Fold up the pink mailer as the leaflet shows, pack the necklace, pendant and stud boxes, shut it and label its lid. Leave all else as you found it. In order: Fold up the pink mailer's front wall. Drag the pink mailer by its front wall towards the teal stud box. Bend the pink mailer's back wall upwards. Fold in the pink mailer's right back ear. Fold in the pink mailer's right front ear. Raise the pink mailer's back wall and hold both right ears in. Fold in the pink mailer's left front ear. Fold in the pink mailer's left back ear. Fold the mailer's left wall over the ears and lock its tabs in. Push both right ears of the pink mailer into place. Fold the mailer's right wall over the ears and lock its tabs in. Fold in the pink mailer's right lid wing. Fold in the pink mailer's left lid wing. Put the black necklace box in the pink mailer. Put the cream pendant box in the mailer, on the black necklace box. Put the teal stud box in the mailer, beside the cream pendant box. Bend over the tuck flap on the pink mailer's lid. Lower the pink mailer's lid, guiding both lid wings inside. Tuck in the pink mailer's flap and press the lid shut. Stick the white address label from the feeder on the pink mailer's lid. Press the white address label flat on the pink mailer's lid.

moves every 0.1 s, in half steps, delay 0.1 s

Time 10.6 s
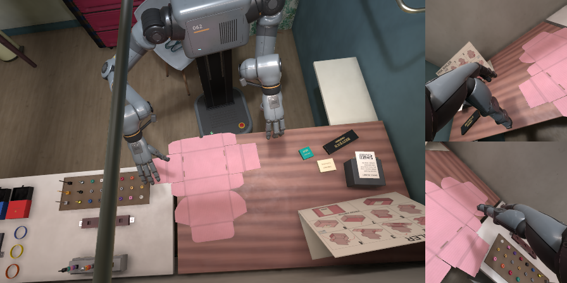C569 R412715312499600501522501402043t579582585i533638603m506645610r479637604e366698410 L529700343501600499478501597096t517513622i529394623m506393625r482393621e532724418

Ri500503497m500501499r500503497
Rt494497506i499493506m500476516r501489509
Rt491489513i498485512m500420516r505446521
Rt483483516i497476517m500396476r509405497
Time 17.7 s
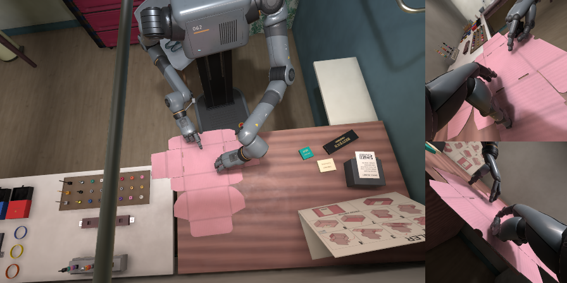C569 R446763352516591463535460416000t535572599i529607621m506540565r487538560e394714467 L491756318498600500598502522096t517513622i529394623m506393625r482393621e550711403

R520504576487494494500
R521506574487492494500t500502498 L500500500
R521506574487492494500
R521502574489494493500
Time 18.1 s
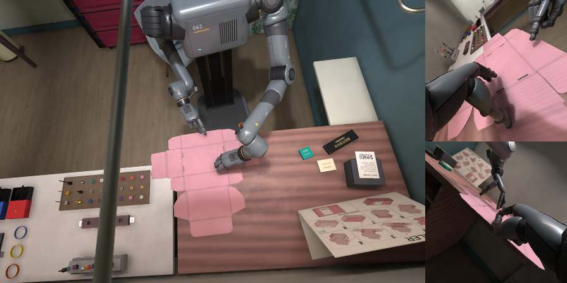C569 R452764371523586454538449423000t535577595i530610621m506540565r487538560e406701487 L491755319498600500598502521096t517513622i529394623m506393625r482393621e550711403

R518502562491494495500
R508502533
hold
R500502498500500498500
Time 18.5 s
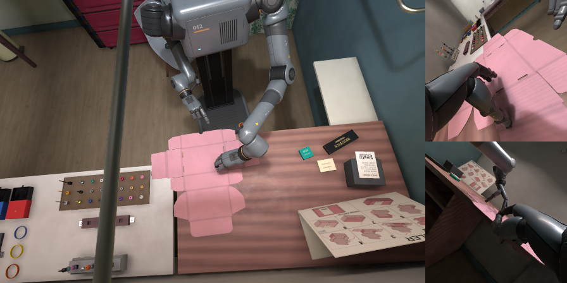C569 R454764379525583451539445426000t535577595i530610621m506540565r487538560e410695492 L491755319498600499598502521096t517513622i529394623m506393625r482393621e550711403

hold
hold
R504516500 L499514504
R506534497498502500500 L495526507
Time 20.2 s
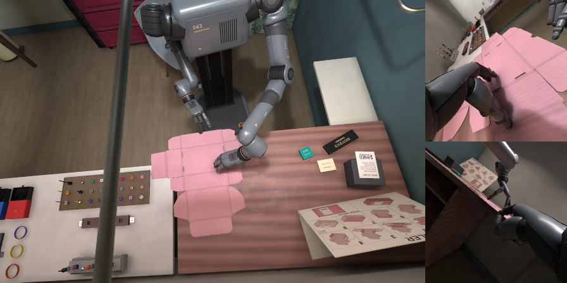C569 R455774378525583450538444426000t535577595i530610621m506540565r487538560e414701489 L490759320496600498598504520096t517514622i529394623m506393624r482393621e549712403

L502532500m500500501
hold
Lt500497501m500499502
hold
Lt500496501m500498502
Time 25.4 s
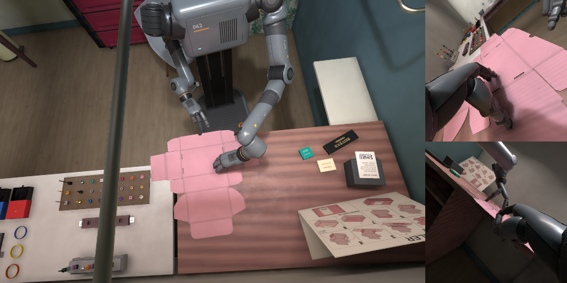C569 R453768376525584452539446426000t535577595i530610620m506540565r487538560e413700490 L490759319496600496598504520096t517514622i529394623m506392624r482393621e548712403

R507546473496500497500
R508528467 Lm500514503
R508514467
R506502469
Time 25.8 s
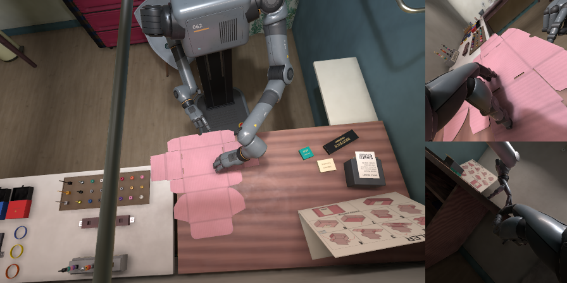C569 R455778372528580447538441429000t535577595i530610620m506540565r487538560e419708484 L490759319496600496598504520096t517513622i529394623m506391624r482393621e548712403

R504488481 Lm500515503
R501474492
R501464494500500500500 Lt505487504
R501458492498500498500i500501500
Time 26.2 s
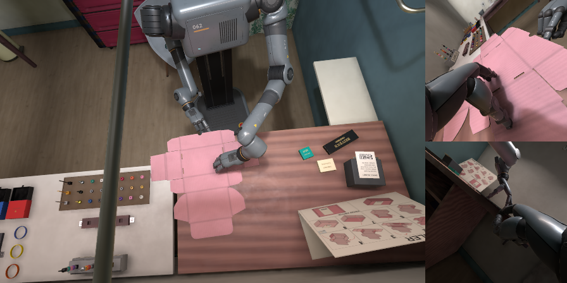C569 R456776368527581448538441429000t535577595i529609621m506540565r487538560e417709483 L490759319496600496598504520096t517513622i529394623m506392624r482393621e549712403

R502454484496500499500i500501500 Lm500516503
R503452475i500503499
R504454469i501505498 Lt504488503
R505458463504500500500i501506498 Lt504489503
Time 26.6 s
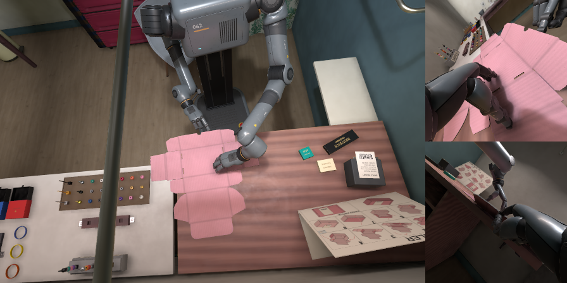C569 R456766366528580446538440430000t535577595i529605622m506540565r487538560e413707484 L490759319496600496598504520096t517513622i529394623m506392624r482393621e548712403

R506462455513500504500i501507498 Lm500517503
R506466451519500508500i501508497
R506472449522500511500i501508497
R505480447524502513500 Lm500517502
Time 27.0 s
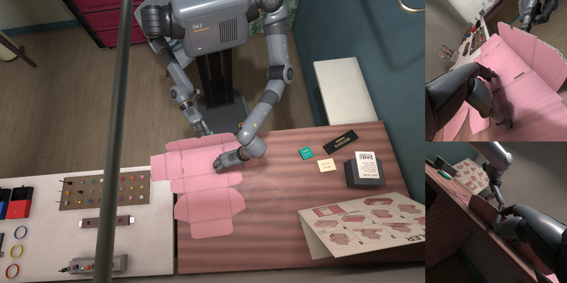C569 R457757358525584453540446426000t535577595i529606622m506540565r487538560e396710474 L489759319496600496598504520096t517514621i529394623m506392625r482393621e548712403

R505492445526502515500i501510496 Lt504487504
R505502445528500515500i501510496
R504510449528500515500i501509496 Lt504486504
R504518453528500517500
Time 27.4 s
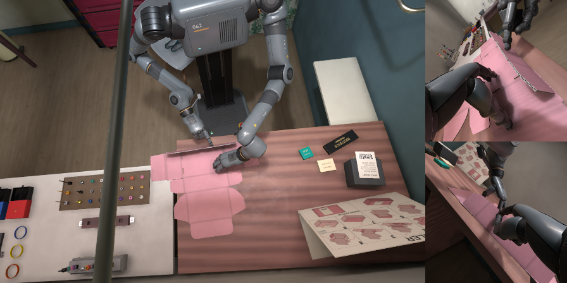C569 R458755348516594469544465417000t535577595i530611620m506540565r487538560e378712446 L489759319496600496598505520096t517515621i529394623m506393624r482393621e548712403

R505526457531502518500 Lt504486504
R503532463528502517500i500504498e503502409 Lt504485504
R501532474522502511500i500504499
R498528486513502506500i500504499 L503542506m500513503
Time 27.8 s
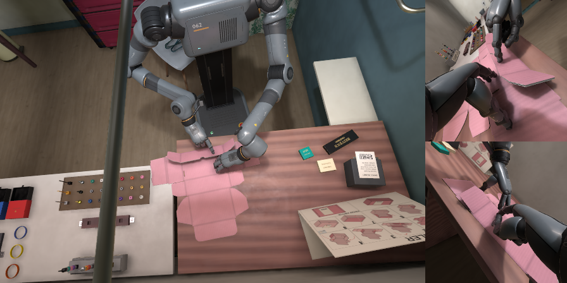C569 R459757341506599488547486413000t535577595i530615618m506540565r487538560e375712423 L490759319496600496598505521096t516514621i529394623m506396624r482393621e549712403

R503506506502510502500i500502499 Lm500512503
R505486524494520499500i500499501 Lt505484504m500511503
R502478534491516495500i500497501 Lm500510503
R497478541489508495500 Lt505483505
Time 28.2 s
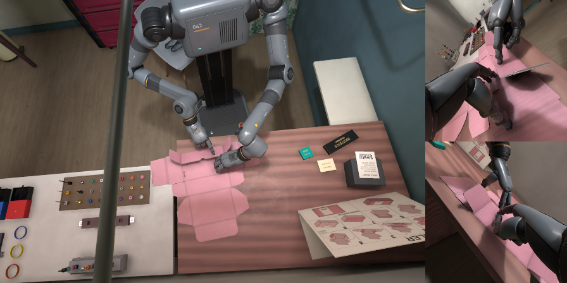C569 R460756344506599486540485410000t535577595i530617618m506540565r487538560e377714429 L490759319496600496598505520096t516515621i529394623m506397625r482393621e549712403

R492488545489502495500i500496502 Lm500509503
R490498552492502497500i500497501 Lm500509503
R491508554496500499500 Lm500508503
R492512549498500498500i500498501 Lt505484504
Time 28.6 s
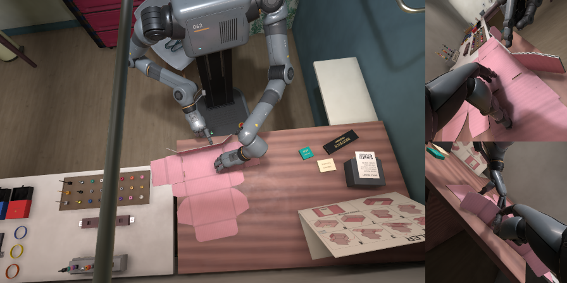C569 R459752355509597477536475410000t535577595i530612620m506540565r487538560e377712444 L490759319496600496598505520096t517513622i529394623m506396625r482393621e549712403

R495512527i500499500 Lm500507503
L501542506
Lm500507502
Lt505485504m500506502
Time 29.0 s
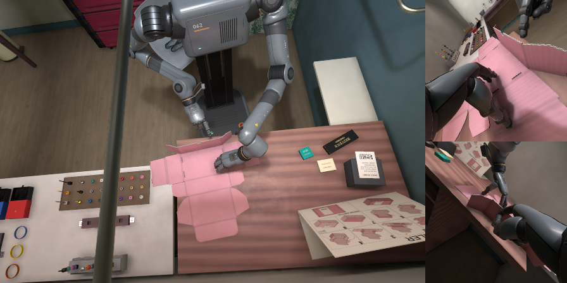C569 R458753362510596475536473410000t535577595i529610621m506540565r487538560e377709453 L490759319496600496598505520096t517512622i529394623m506395626r482393621e549712403

R497504494 L503542506
L503540506m500505502
R485502496502492500500 L503528506t501491503i499505502m500506500r501506500
R465500496502476500500 L502506504t500489501i499511501m500510499r501511500
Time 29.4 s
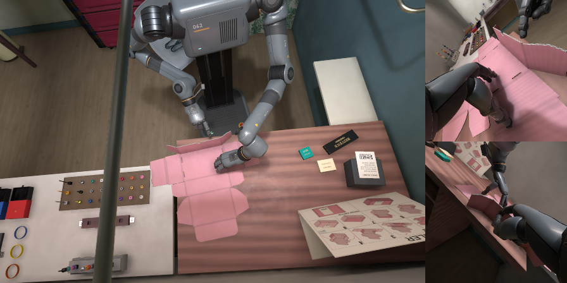C569 R457753362509596475536474410000t535577595i530610620m506540565r487538560e376709453 L490759319496600496598505520096t517512622i529394623m506395625r482393621e549712403

R447496497500466500500 L502482502t500488501i499511501r501512500
R437494498500464500500 L502458500t500489501i499511500m500511500r501512500
R429492497500464500500 L491444507500494500500t499490500i499510500m500511500r501512500
R414492491498466498500 L474448521500486500500t499488500i499511500m500512500r501512500
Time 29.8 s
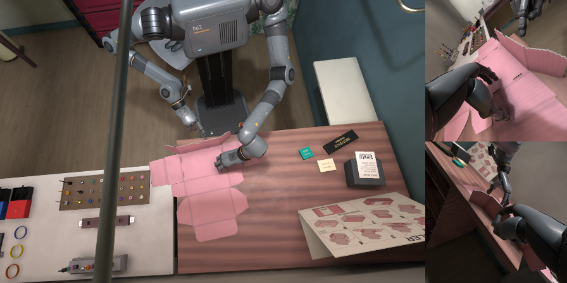C569 R447752361515597479555474421000t535577595i530610620m506540565r487538560e361691447 L491754319497600499598503520077t517500624i528407625m506405624r483407621e550712403

R404490486498470496500 L467460526500478500500t500489500i499510500m500512500r501512500
R397490483497476494500 L470474520502470500500t500489500i499510500m500512500r501512500
R395490481497478494500 L473484513502466500500t500490500i499511500m500512500r501511500
R395488481496480497500 L475484509500466500500t500491500i500505500m500505500r500505500e504508514
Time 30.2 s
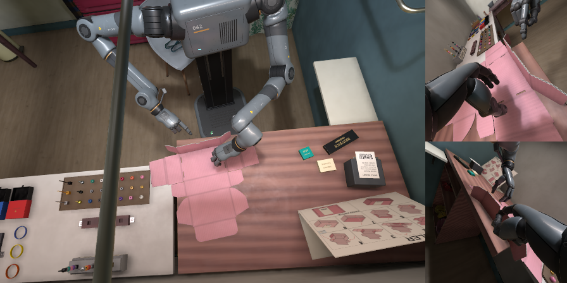C569 R424749358523595481572470438000t535577595i530610620m506540565r487538560e352661440 L484744324498600499592502539047t517485624i526422625m506422625r485424621e549715408

R395488481496480497500e499460488 L475484509500466500500t500498500i499506500m500505500r500503500e507504511
R395490479496480497500e499488490 L477486511500464500500t500497500m500503500e494510513
R392494477498478496500e498510486 L475486513500464500500t500496499i500505499m500502500e490514513
R394496475500474496500e498512466 L473486513500464500500t501484497i499509498m500505499e495506507
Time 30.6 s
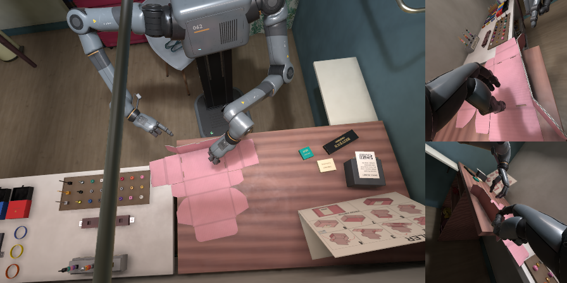C569 R402745353529594482580465451000t535577595i530610620m506540565r487538560e352656438 L479741326498600499578503562034t517480624i526429625m506428625r485429621e549717410

R404496470500472496500e499506442 L475486511498466500500t500497500i500501500m500501500e500500500
R413496465500472498500 L479490509498468500500t500503500i500497500e502498498
R423496461500472500500 L481492508500470500500t500507501e500498496
R431498460500472500500 L481494510498472500500e497496494
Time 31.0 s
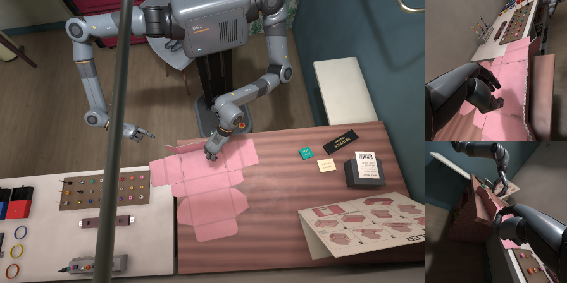C569 R384744347535593487587463467000t535577595i530610620m506540565r487538560e352658427 L474738329498600497562503578026t517474623i525432624m506430624r485429621e549717410

R437500462500472500500 L479494513498474500500e495498495
R446500454500474502500 L479496513498474500500e493498493
R460500440502474504500 L479496513498474500500e491496491
R471502429502476504500 L481498512496474500500e491494491
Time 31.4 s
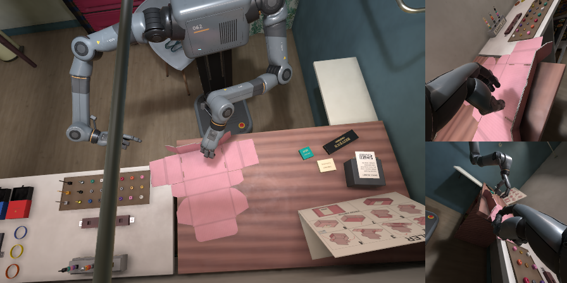C569 R369743339537593494592462486000t535577595i530610620m506540565r487538560e354669413 L469737331498600496544505589031t517477623i526430624m506430625r485429621e548717409

R487502441500484504500 L487500508498480500500e491496493
R502500466500492502500 L493502505500490500500e493498495
R503500479500496502500 L495500507500494500500e496498497
R504500483500496502500 L495498507498494500500e498498496
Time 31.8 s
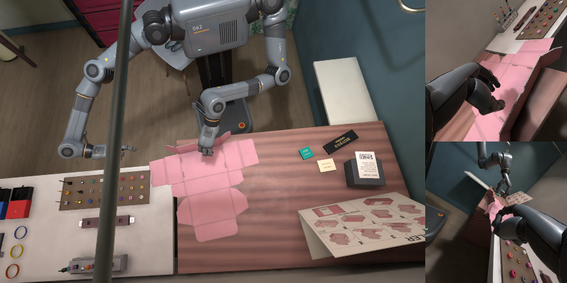C569 R366744327536593499593464498000t535577595i530610620m506540565r487538560e362680396 L466737333499600494531506595031t517477623i526430624m506430625r485429621e546716407

R504500481 L494500503498494500500e498498496
R503502479500498502500 L496500500500494500500e496500497
R501502480500496502500 L496500502500494500500e496498497
R502500482 L495500505498494500500e496498497
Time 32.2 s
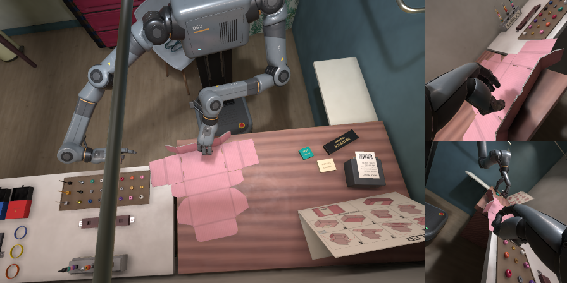C569 R366744323535594500594465500000t535577595i530610620m506540565r487538560e367682390 L465736334499600493526507596031t517477623i526430624m506430625r485429621e546716407

R504506485502498500500e528506466 L495500505498494500500e496498497
R505512489504498498500e535512461 L495500505500494500500e496498497
R502502482500498500500e543514458 L496500502500494500500e496498497
R499490478497496504500e534510469 L491502505498488500500
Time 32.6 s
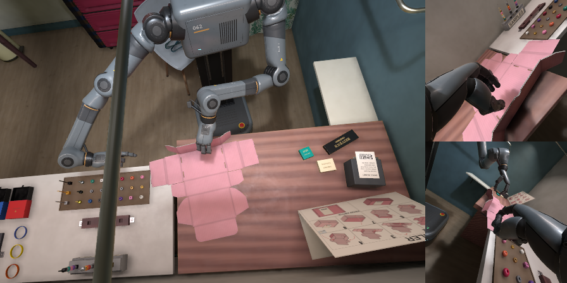C569 R367746320536593502593464501000t535577595i530610620m506540565r487538560e376685379 L464736335499600492521508597031t517477623i526430624m506430625r485429621e545715406

R500490486e516504486 L480502515494476499500
R500498498498500502500e505502495 L472502522494468499500
L468502522494466499500
L468504520494466499500
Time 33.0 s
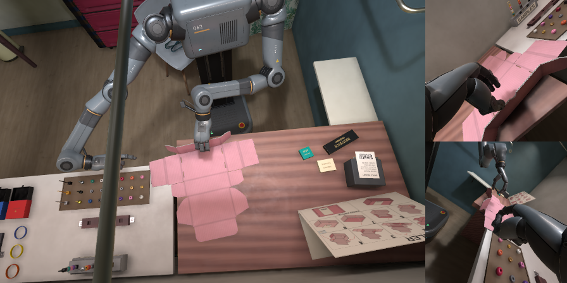C569 R367744317534594501594466503000t535577595i530610620m506540565r487538560e378686377 L460737337501599489505511599031t517477623i526430624m506430625r485429621e538716406

L470502520492464501500e447500499
Re498498500 L478502515494472501500e463494493
hold
hold
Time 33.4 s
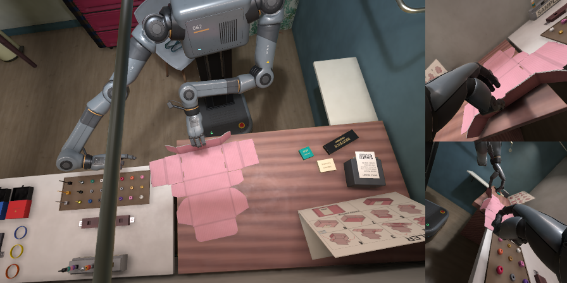C569 R367744317534594501594466503000t535577595i530610620m506540565r487538560e378686377 L453738341504599485480515597031t517477623i526430624m506430625r485429621e527716406

L500498502
hold
L500500500
L498502500t500497500i500501500m500503500r500503500
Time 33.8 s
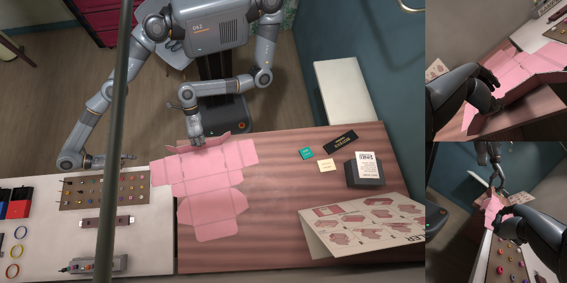C569 R367744317534594501594466503000t535577595i530610620m506540565r487538560e378686377 L453737341504599485480515597031t517477623i526430624m506430625r485429621e527716406

L494516497494500501500t500495500i500503500m500505500r500505500e505494489
L487530496490498499500i500503500m500505500r500505500e510486481
L493536493t500496500i500503500m500505500r500505500e509484479
L499538490t500497500i500503500m500505500r500505500e512486482
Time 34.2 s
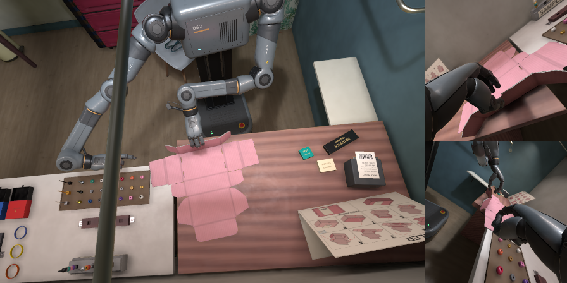C569 R367744317534594501594466503000t535577595i530610620m506540565r487538560e378686377 L452741340504598481480519596024t517473623i525432624m506434625r486433621e528715404

L503540492t500497500i500503500m500505500r500505500e511494493
L503538494t500497500i500503500m500505500r500505500e506500501
L501522496t500496500i500503500m500505500r500505500
Lt500496500i500504500m500505500r500505500
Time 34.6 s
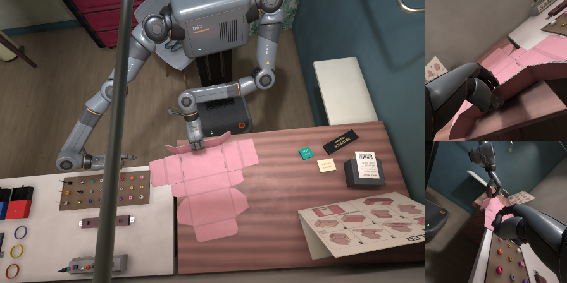C569 R367744317534594501594466503000t535577595i530610620m506540565r487538560e378686377 L452750338505598481479519596014t517469623i525436624m506441625r486440621e530713402

Lt500496500m500505500r500506500
Lt500496500i500504500m500505500r501506500
Lt500496500i500504500m500504500
Lt500496500i500504500
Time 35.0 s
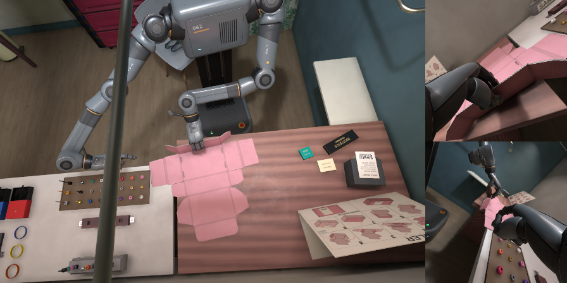C569 R367744317534594501594466503000t535577595i530610620m506540565r487538560e378686377 L452750338504598481480519596005t517465624i525440624m506447625r487447621e530713402

Lt500501500i500504500m500501499
Li500504500
Li500504500
Li500504500
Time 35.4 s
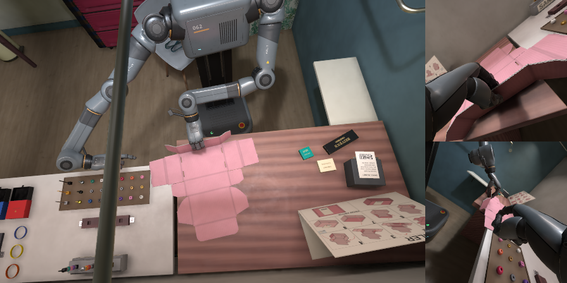C569 R367744317534594501594466503000t535577595i530610620m506540565r487538560e378686377 L452750338504598481480519596003t517465624i524444624m506447625r487447622e530713402

Lt501488497i500504498m500503499r500502499
Lt502478492i499508496m500506497r500504498
Lt503471488i499512494m500508496r500505498
Lt503474488i499512494
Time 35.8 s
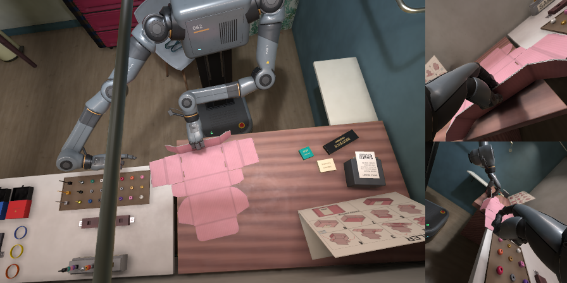C569 R367744317534594501594466503000t535577595i530610620m506540565r487538560e378686377 L452750338504598481480519596000t517462623i524448624m506448624r487448621e530713402

Li499513494m500509496
hold
Lm500509495
Lr500505498
hold
L502496502500500502500
L513474506508500503500
L524452511515502504500
L530444514517504504500
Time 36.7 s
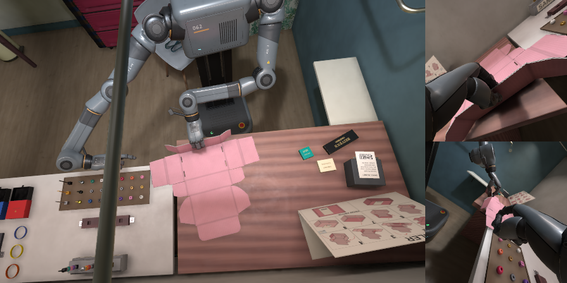C569 R367744317534594501594466503000t535577595i530610620m506540565r487538560e378686377 L453748339503599483480517596000t517462623i524448624m506448624r487449621e531713402

L535446520516506502500
L541454523514508502500e536500501
L546460527512508502500e543502505
L548464528512510502500e547498506
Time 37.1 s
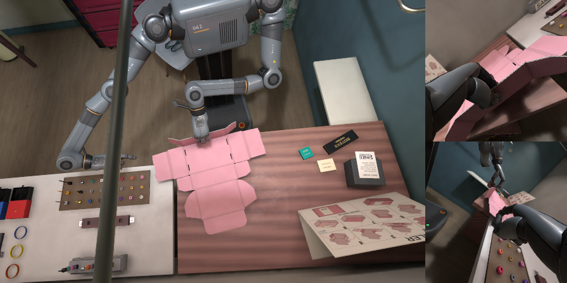C569 R367744317534594501594466503000t535577595i530610620m506540565r487538560e378686377 L460736343500600495484505599000t517462623i524448624m506448624r487450621e538713402

L548466530512510502500e556486497
L548466530512510502500e554486499
L548466530510510503500e546496510
L548466530510510503500
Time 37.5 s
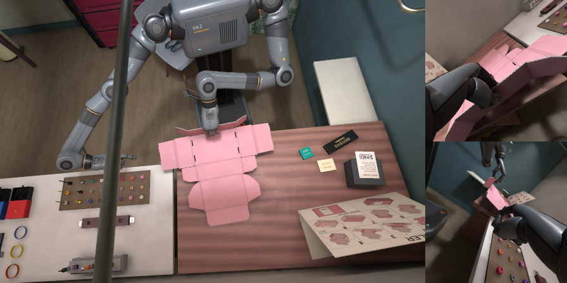C569 R367744317534594501594466503000t535577595i530610620m506540565r487538560e378686377 L471729350498600503492496600000t517462623i524448624m506448624r487450621e550712403

L548466530512510502500
L548466528512510502500
L546470527510510503500
L528480517506506501500
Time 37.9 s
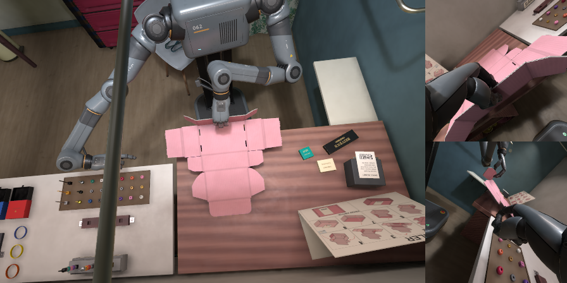C569 R367744317534594501594466503000t535577595i530610620m506540565r487538560e378686377 L482721357496599512501488599000t517462623i524447624m506448624r487450621e558712408

L509494505504502500500
hold
hold
hold
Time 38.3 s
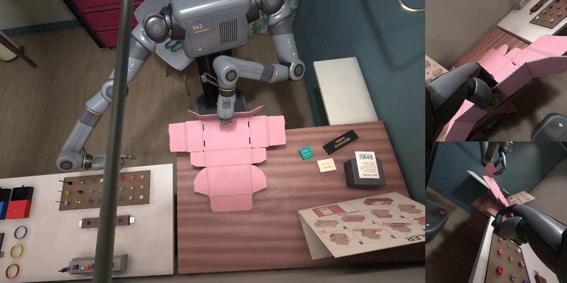C569 R367744317534594501594466503000t535577595i530610620m506540565r487538560e378686377 L485719360496599515504485599000t517462623i524447624m506448624r487450621e560712409

hold
B504500500
B516500500
L500500498 B531500500
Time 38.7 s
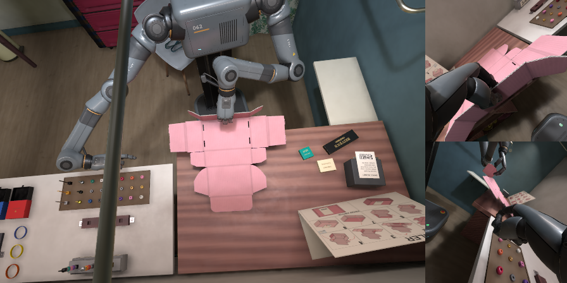C569 R367744317534594501594466503000t535577595i530610620m506540565r487538560e378686377 L485719359496599515504485599000t517462623i524447624m506448624r487450621e560712408

B544500500
B551500501
B551500501
B545500500
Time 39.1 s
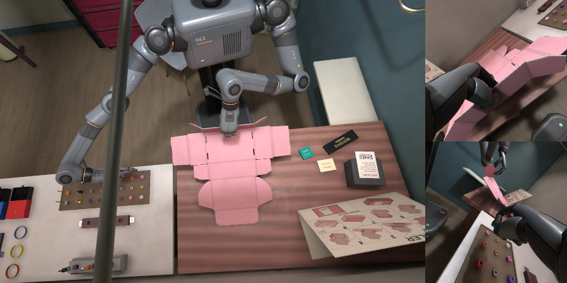C569 R371744296534594501594466503000t535577595i530610620m506540565r487538560e384686354 L490719338496599515503485599000t517461623i524447624m506449624r487450620e565712386

B534500500
B519500500
Lt504475489m500509495
hold
